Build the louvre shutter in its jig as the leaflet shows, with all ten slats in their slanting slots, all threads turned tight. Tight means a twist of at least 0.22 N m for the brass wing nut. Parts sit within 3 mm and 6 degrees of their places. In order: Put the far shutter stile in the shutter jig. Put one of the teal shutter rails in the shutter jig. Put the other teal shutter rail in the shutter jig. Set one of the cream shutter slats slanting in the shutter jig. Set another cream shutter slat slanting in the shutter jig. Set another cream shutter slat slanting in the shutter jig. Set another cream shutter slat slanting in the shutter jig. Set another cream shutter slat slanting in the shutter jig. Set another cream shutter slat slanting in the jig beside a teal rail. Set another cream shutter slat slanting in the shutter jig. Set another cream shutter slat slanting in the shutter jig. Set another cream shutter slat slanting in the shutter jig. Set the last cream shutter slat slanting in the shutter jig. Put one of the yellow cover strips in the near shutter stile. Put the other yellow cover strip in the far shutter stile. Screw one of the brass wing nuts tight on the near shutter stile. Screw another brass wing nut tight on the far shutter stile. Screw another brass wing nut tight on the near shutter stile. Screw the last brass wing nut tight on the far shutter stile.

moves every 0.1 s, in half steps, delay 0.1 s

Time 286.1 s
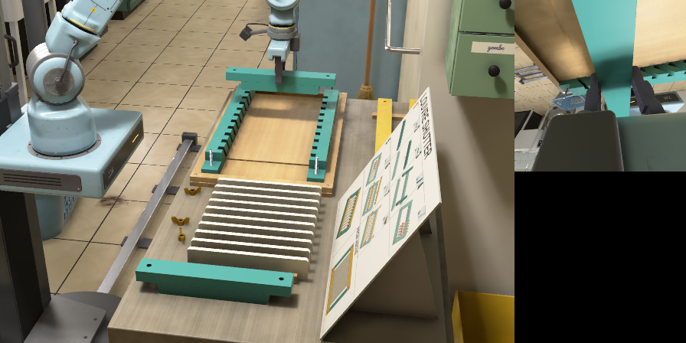C529 R517665679500600499483499401037e450571665

R526492628
R522506616
R515532587
R511550553
R506556524
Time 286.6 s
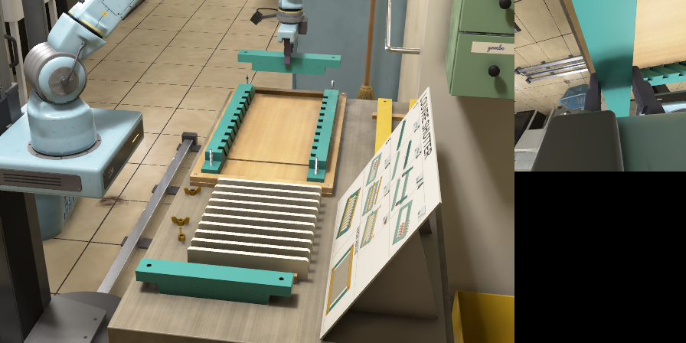C529 R523669709500600499483499401037e456583680

R501542504
R499518499
hold
hold
hold
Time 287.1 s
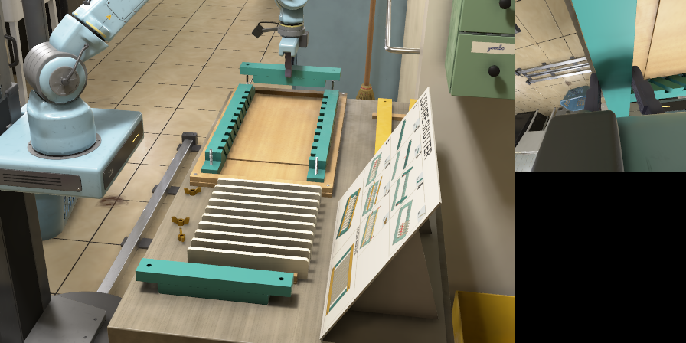C529 R523676710500600500483500401037e457586681

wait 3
R501504499e500502506
R503508497e500504506
R501512499
R500512497
R500516500
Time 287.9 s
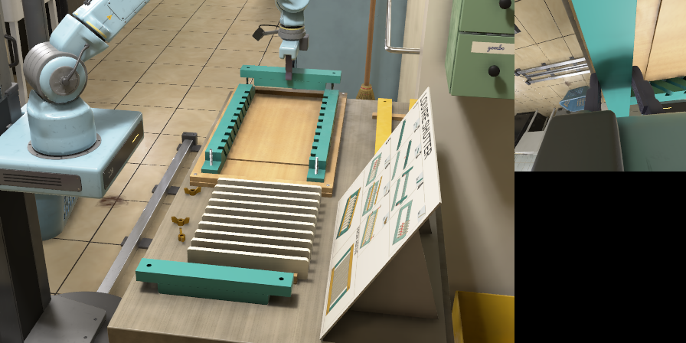C529 R523678710500600500483500401037e458587682

R500522500
R500520500
R500520500
R501520499
R501520499
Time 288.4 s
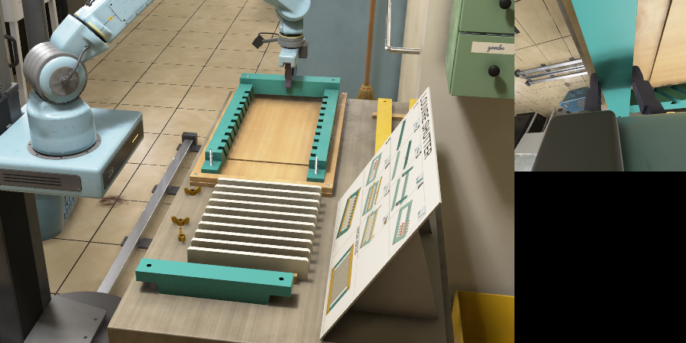C529 R523684710501600500483500401038e459589683

R501522499
R504520499
R504520499
hold
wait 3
R504506499
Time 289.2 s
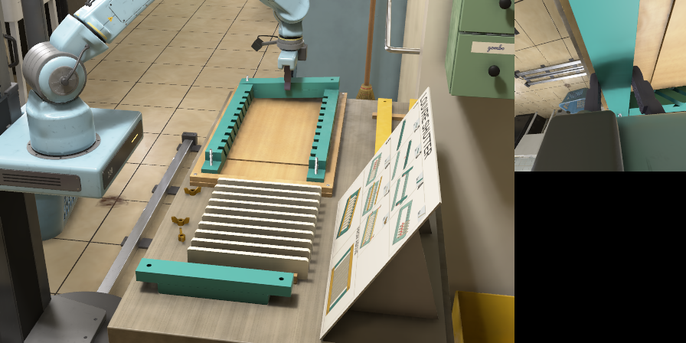C529 R523685710501600499483499402037e459589683

R504490499
R504474499
R501462499
R500460500
R501466501
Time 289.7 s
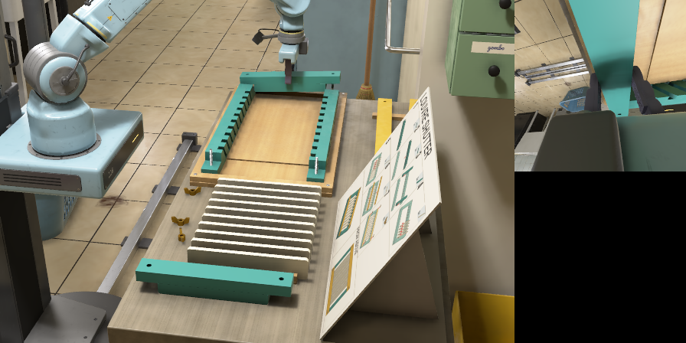C529 R523679710500600500483500401037e458587682

R500478500
hold
hold
hold
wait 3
R499498501501498507500
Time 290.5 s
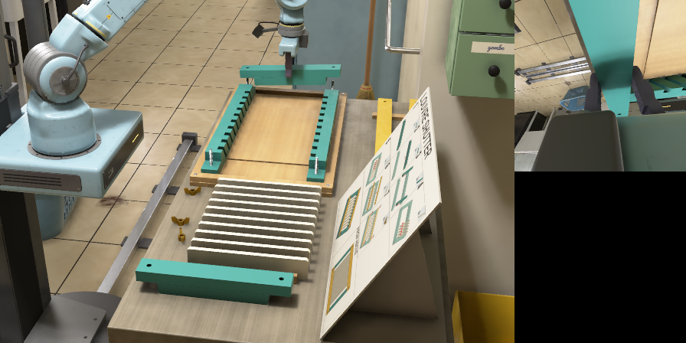C529 R523676710500600500483500401037e457586681

R497498503502498514500
hold
hold
R500498500
hold
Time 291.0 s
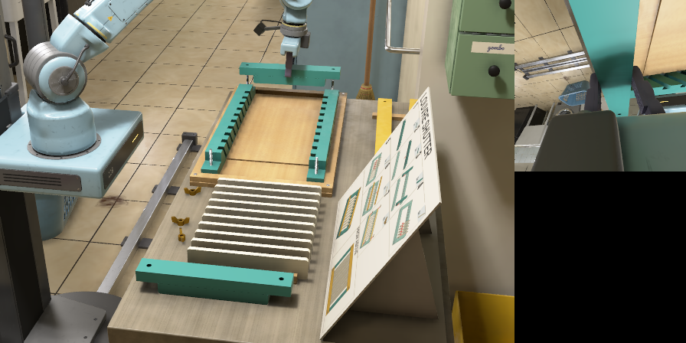C529 R523676711494600501484500401037e459587681

hold
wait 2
R499504499500502503500
R499510499
R500512497499500501500
R500512500
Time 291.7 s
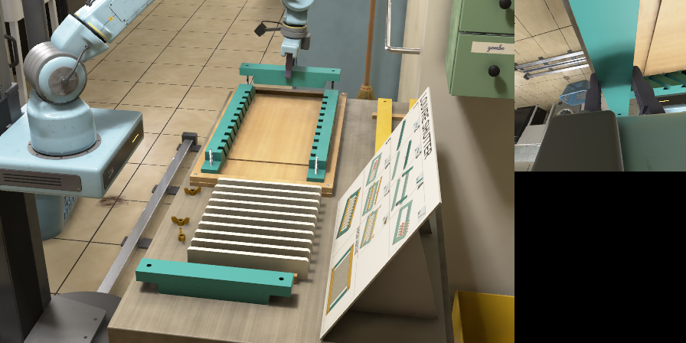C529 R523677710492600501483499401037e460589681

R500516500
R500520500
R500520500
R500520500
R500520500
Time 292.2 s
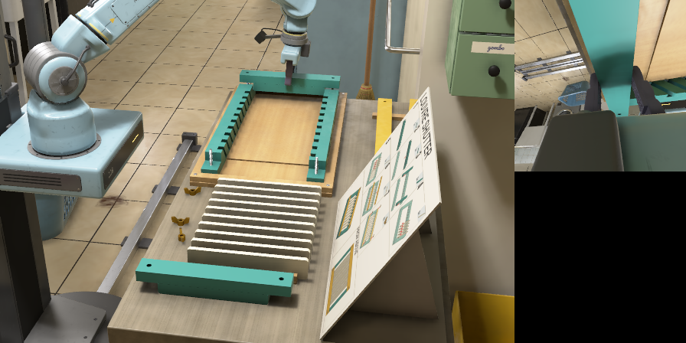C529 R523683710492600500483499401037e462591682

R500518500
R500516500
R500514500
R500508500
hold
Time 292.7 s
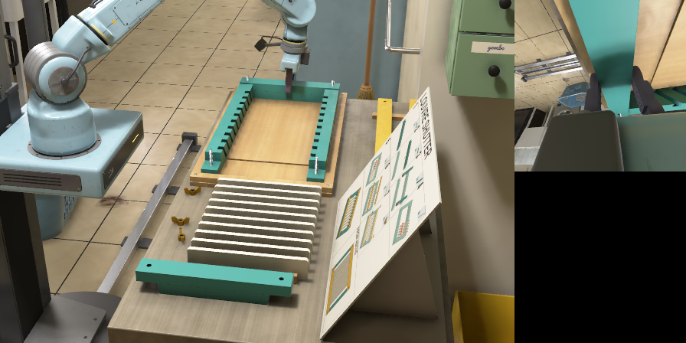C529 R523687710492600500483499401037e463593682

hold
hold
hold
R500502500500500500510
hold
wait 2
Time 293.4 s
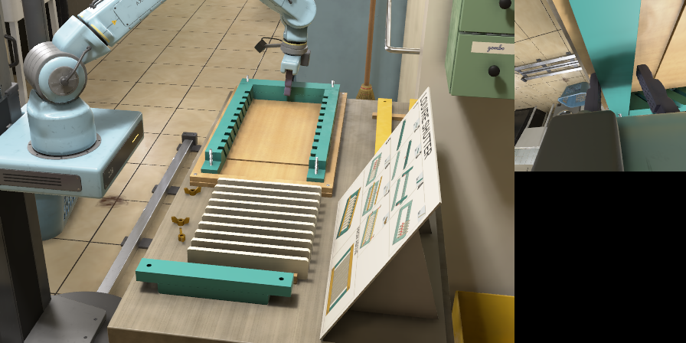C529 R523688710492600500483499401048e463593682

R500484500
R500454503
R498450491
R494474470
R488496437
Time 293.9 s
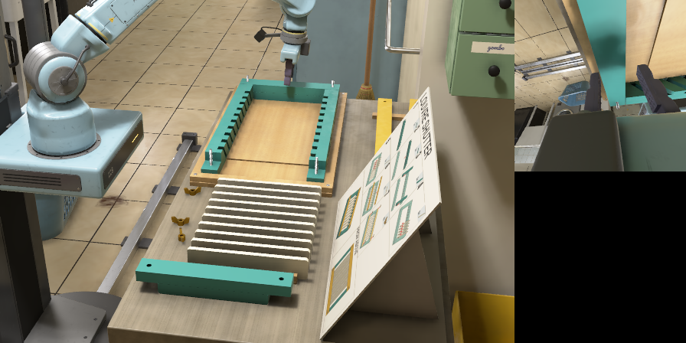C529 R523680709493600500483499401048e461590681

R482500407
R478498384500500497500
R476498377
R474500374
R477500372
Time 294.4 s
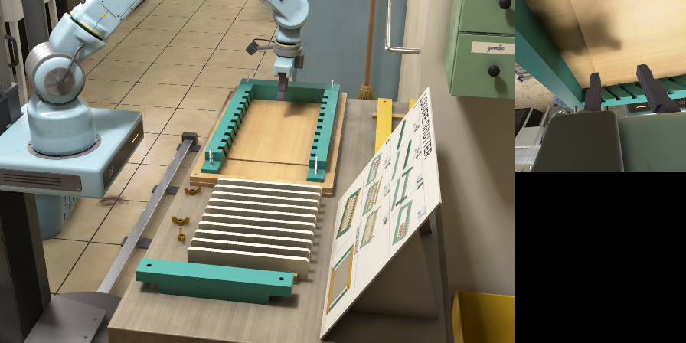C529 R517680681494600501483500401048e458579667

R475500370499500499500
R475498373
R475498373
R475500373
R475500373499500499500
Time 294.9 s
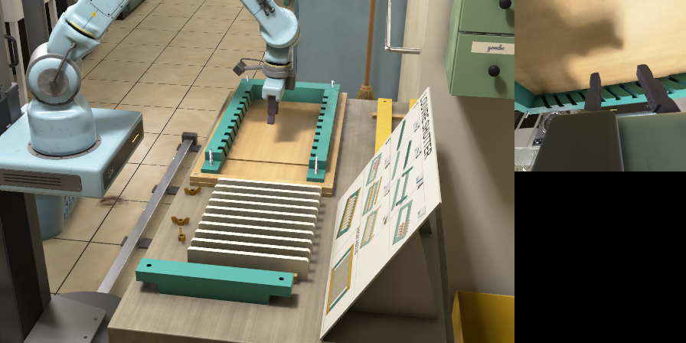C529 R509679642494600500483499401048e454570645

R477498375
R475498373
R475500370
R475500373500500497500
R475498370
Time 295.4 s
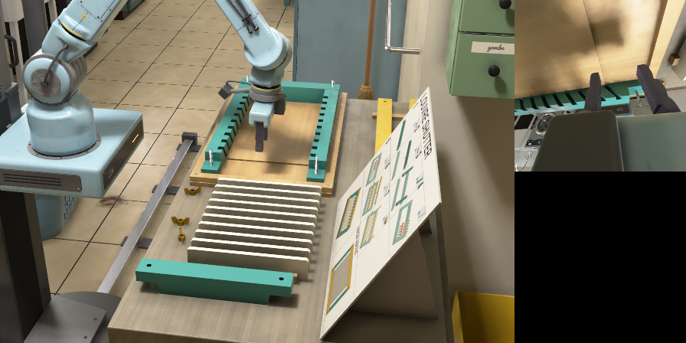C529 R502679607496600500484500401048e451569627

R475498373
R475500373
R475500370499500499500
R475498373
R475498373
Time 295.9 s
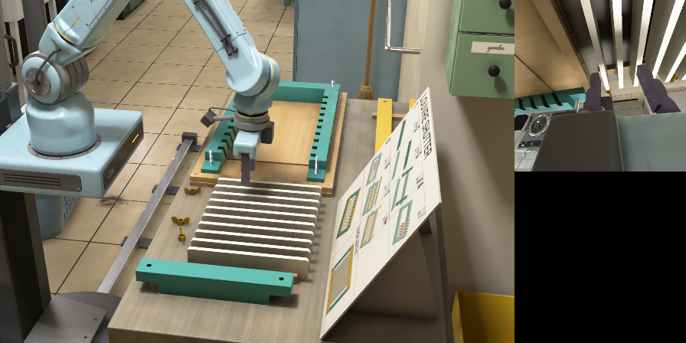C529 R495679571497600500484500401048e448572607

R477500375500502497500
R477500372
R475498373499500499500
R475498373
R475498373
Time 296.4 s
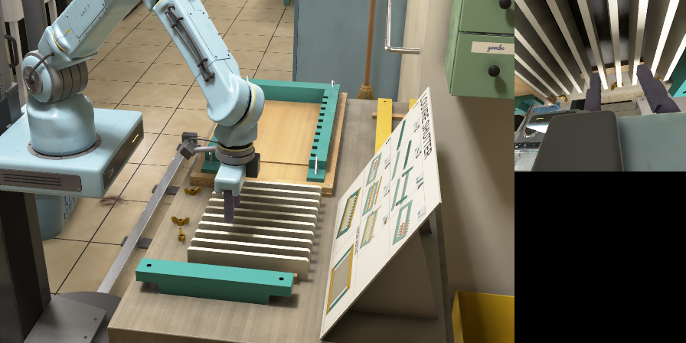C529 R488678537498600500483500401048e445581588

R475500376500500497500
R476500380
R481506403
R490518439
R494518470
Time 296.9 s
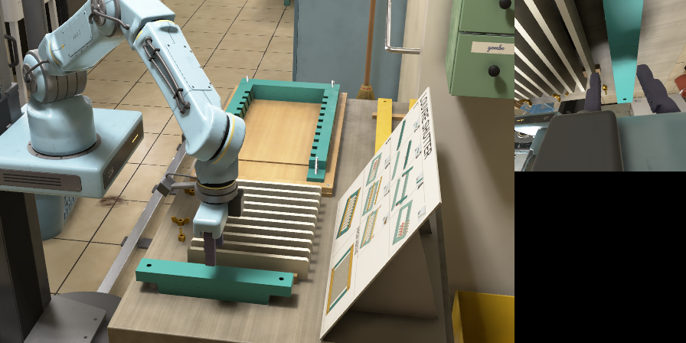C529 R482680509499600500483500401048e442595571

R499508490
hold
hold
hold
hold
R500518500
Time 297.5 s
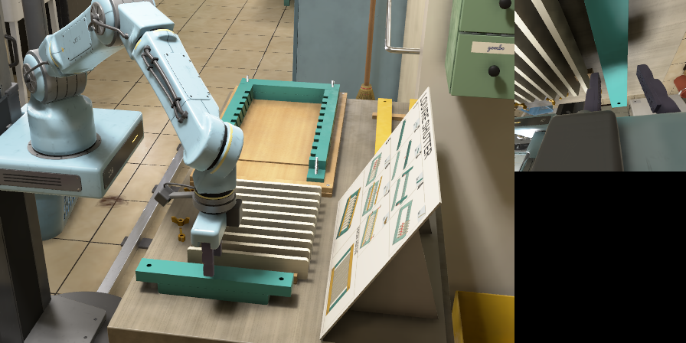C529 R482681507499600500483500401048e442596570

R500536500
R501538501
R501530501
R501520499
R500510494
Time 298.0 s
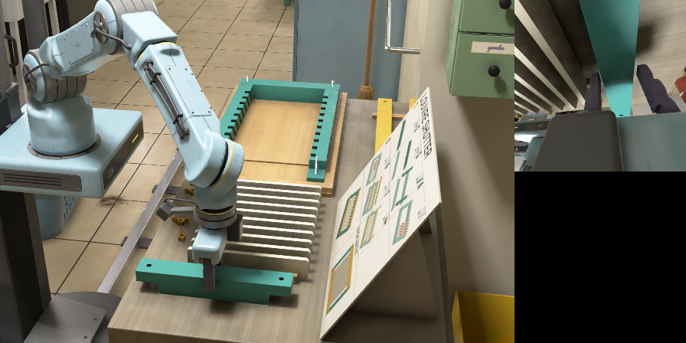C529 R482690507499600500483500401048e443600568

hold
hold
R500500500500500500460
R500500500500500500460
R500500500500500500460
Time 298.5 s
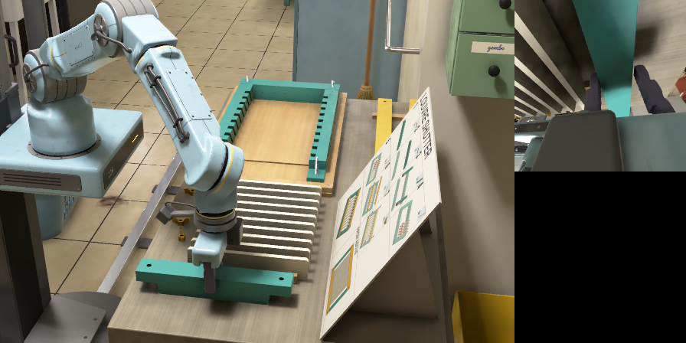C529 R482690507499600500483500401038e443601568

R500500500500500500490
R500500500500500500490
R500500500500500500490
hold
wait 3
R500482500
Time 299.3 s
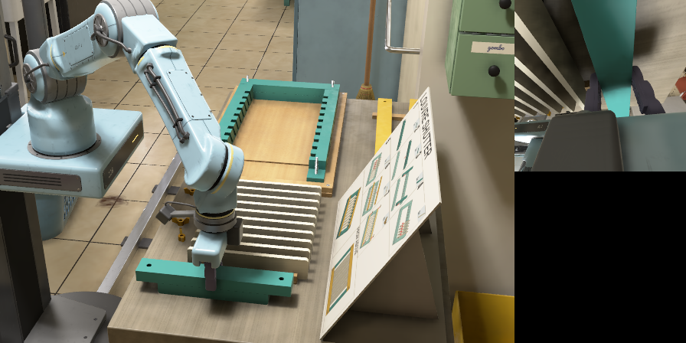C529 R482690507500600500483500401037e443601568

R500460503
R502438514
R507430534
R517450569
R523474601e510438570
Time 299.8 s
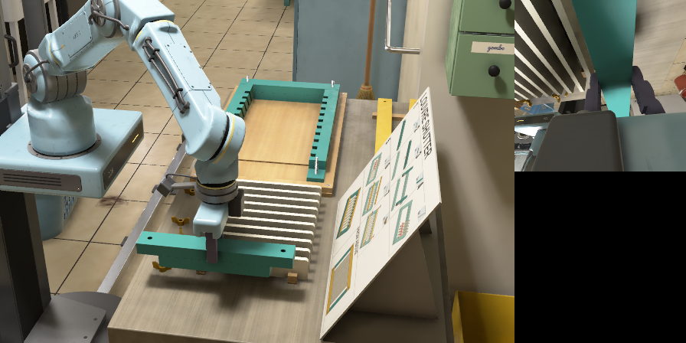C529 R484676515500600500483500401037e442590576

R527490614e514442574
R527494617
R525496616
R525496618
R525494616
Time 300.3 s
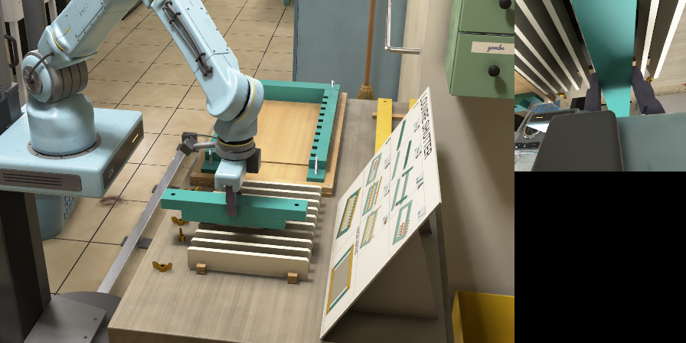C529 R491675547500600500483500401037e445576595

R527496617
R528496619
R525496616
R527496617
R525494616
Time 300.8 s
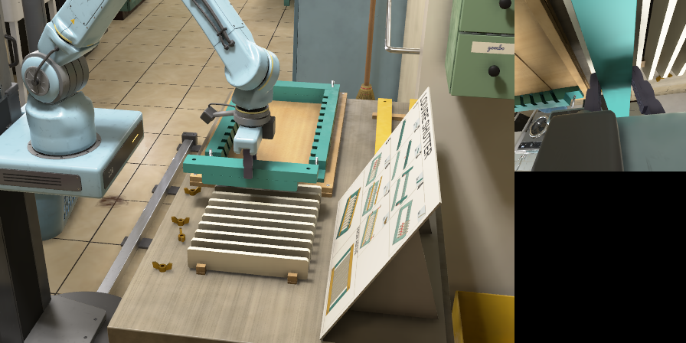C529 R499674579500600500483500401037e447569613

R524494611
R522498597
R514510568
R507518534
R504514513
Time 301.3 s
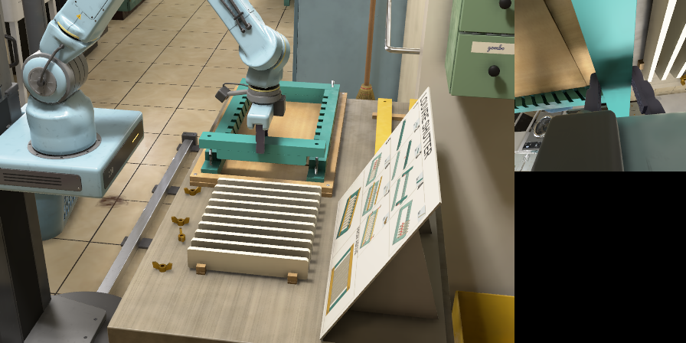C529 R504675601500600500483500401037e449568624

hold
hold
hold
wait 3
R500500500
R500504500
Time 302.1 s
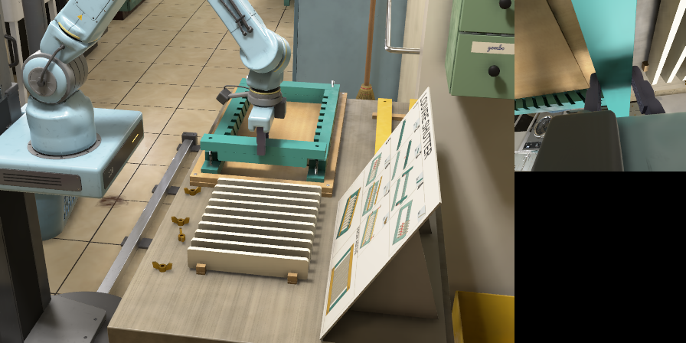C529 R504676602500600500483500401037e449568624

R500510500
R500514500
R500516500
R500520500
R499520499
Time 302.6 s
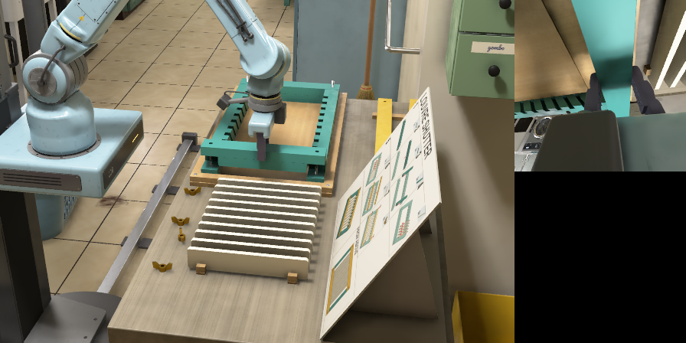C529 R504681602500600500483500401037e452570623

R499520499
R500518500
R501518501
R500518500
R500514500
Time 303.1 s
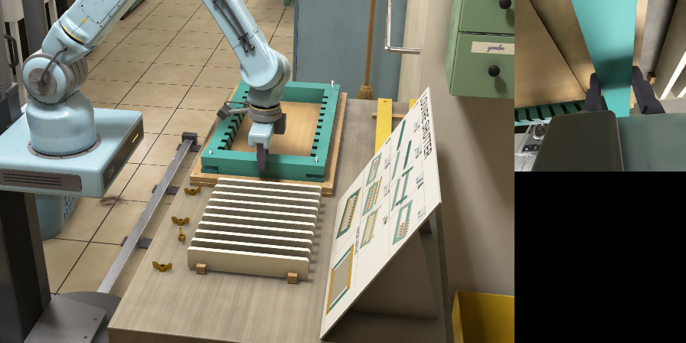C529 R504686602500600500483500401037e455573622

R500506500
hold
R500500500
hold
hold
R500498500
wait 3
R500500500500500500510
hold
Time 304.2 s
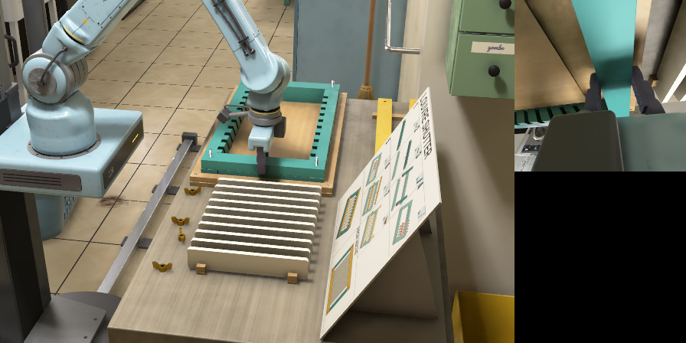C529 R504687602500600500483500401038e455573622

hold
hold
R500490500
R501468504
R501456504499510499500
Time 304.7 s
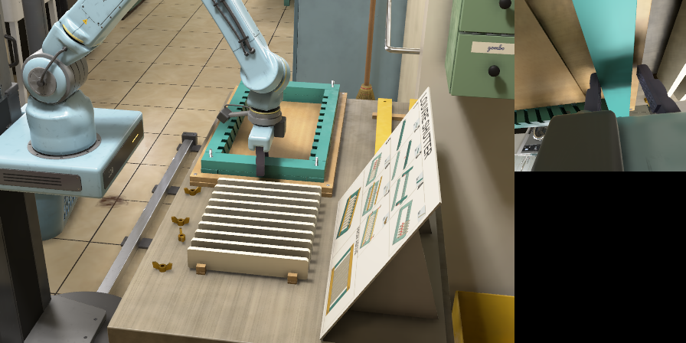C529 R504686602500600500483500401048e455573622

R502470496500534500500
R502492485500560500473
R504498477500582500500
R502496476500598500500
R502496473500602500500
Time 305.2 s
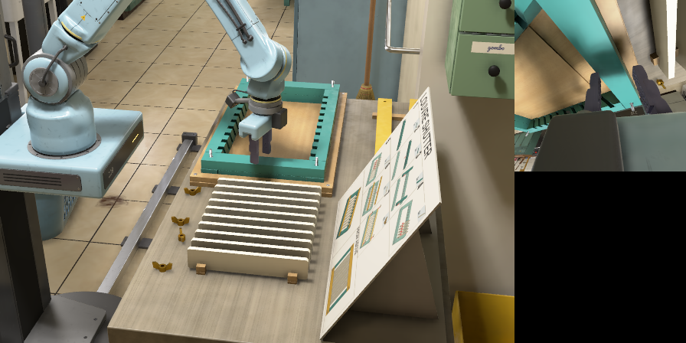C529 R505680599500600500436500423030e454571628

R502496473500602500500
R502496473501602501500
R502496473501600499500
R502496473500602500500
R502496473501602501500
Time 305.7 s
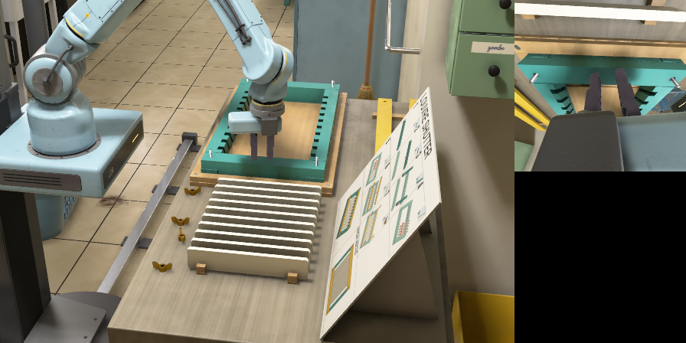C529 R505679591500600500401500511021e459575634

R504496475500600500500
R502496473500602500500
R502496473500602500500
R504498472500602500500
R502496473501602499500
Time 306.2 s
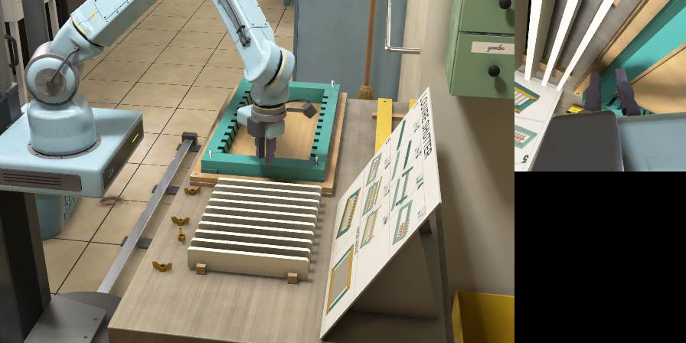C529 R506677584500600500454500589021e466582640

R502500476501590499500
R502512482500568500500
R502520490500542500500
R500512497500518500500
hold
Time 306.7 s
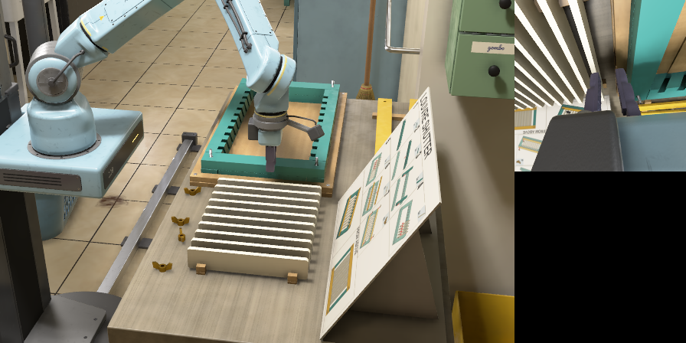C529 R506680579500600500517500599021e471589642

hold
hold
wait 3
R500500497
hold
hold
